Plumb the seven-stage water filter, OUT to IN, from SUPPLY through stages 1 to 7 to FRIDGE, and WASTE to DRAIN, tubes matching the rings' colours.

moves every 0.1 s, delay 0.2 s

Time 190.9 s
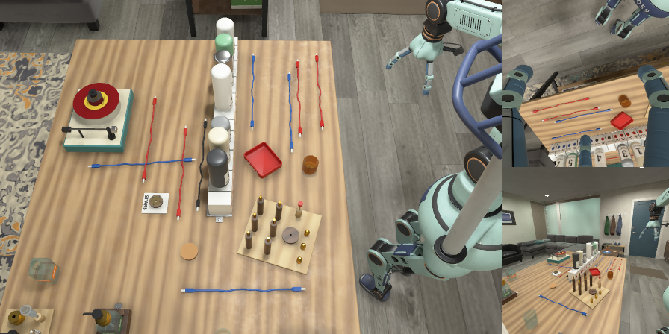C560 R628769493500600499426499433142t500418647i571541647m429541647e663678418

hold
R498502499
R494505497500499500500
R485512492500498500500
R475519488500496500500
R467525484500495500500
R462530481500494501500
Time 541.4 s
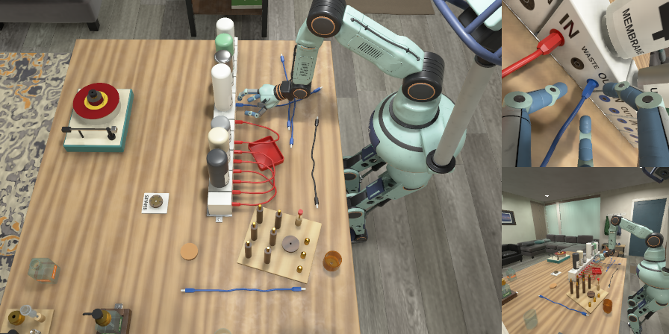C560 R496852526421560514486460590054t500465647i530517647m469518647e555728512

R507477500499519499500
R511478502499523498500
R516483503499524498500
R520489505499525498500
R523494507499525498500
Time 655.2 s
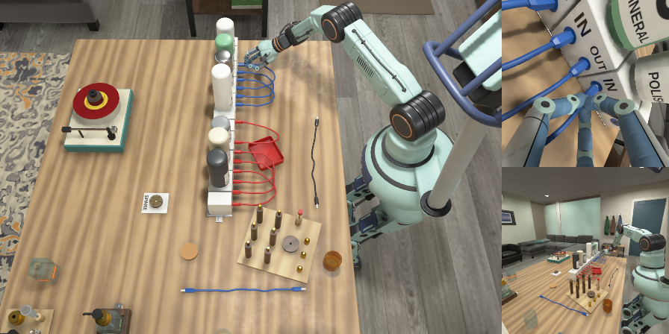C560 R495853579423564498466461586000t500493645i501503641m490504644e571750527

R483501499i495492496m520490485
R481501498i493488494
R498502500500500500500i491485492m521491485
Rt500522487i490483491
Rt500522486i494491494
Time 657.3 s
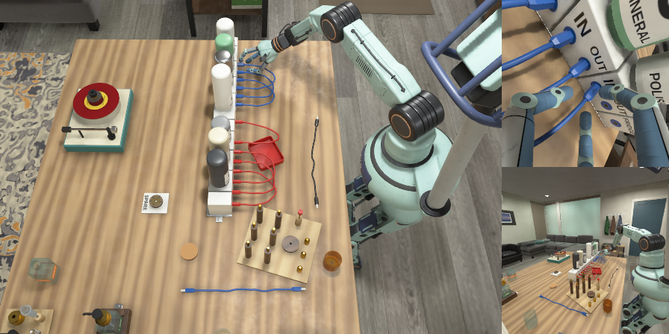C560 R495854579423564498466461585050t500467645i528517647m472517647e571750527

R502492499t500503501m504497499
R503485499t500503501
R507475498t500503501
R511466495500500499500t500503501m501499500
R516460490t500503500
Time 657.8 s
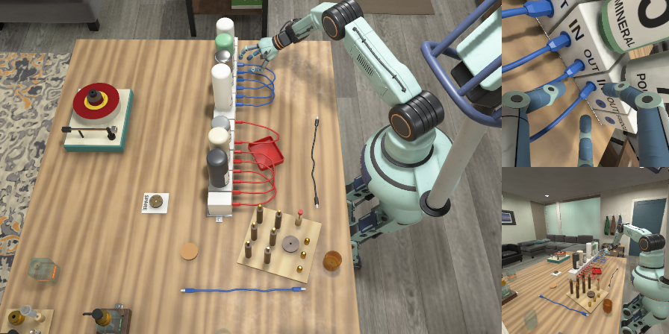C560 R496849579423564498466461585055t500463646i530517647m470518647e571746527

R520456485
R523457481
R524459478499500499500
R525458475499500498500
R525460474
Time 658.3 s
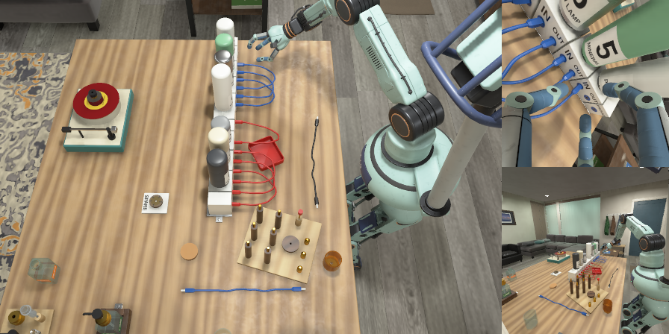C560 R506826572423564499466461586052t500466647i530517647m471517647e577724520

R521465471
R515472467500499499500
R507481459
R500490453
R495496448499500499500
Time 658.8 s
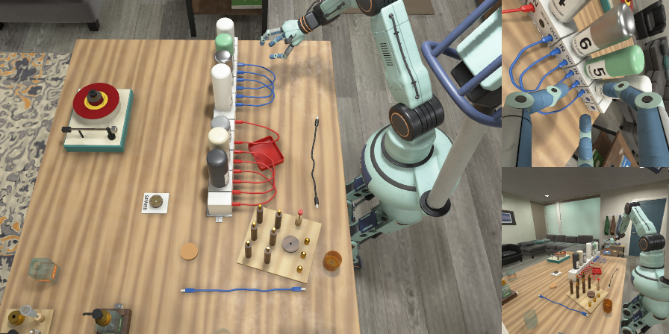C560 R517807556425566499465461585052t500466647i530517647m471517647e586702504

R493499447
R492500446500499499500
R492500446500499499500
R493500446
R493500445499500499500
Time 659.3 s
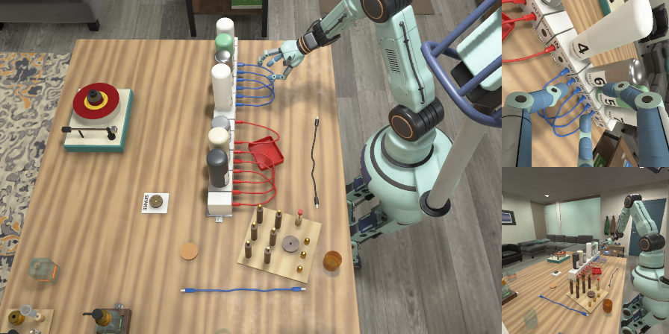C560 R514806527426567499465462585052t500466647i530517647m471517647e586692487

R492500447
R492500447
R493501447
R493500446500499499500
R492500447
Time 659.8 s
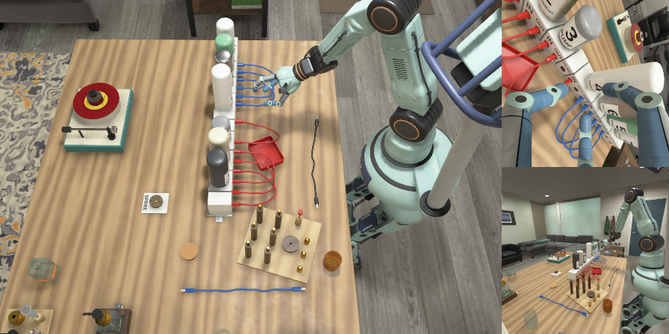C560 R510806498427568499465463586052t500466647i530517647m471517647e587687471

R492500446499500499500
R492500447
R492500446
R492500446
R493500446499500499500
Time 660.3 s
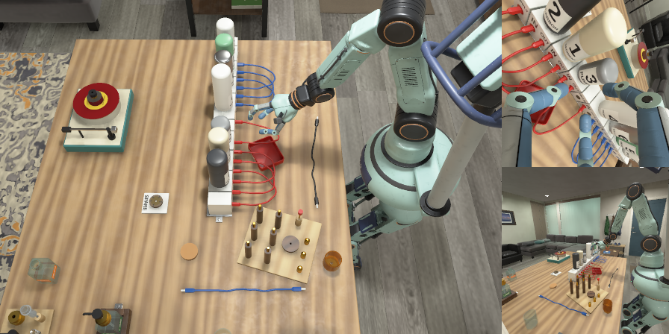C560 R506806469428569499464463586052t500466647i530517647m471517647e588684459

R493500446
R492499446
R492500446
R492500446500500499500
R492500446
